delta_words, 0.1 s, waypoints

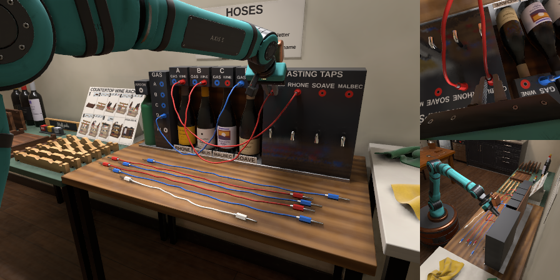R 198 130 866, 35 62 70, -89 0 45, 15. Camera 427, -1 32 95, 100 3 0

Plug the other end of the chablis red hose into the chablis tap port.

R right 10 away 21 tipaway 0 close 14
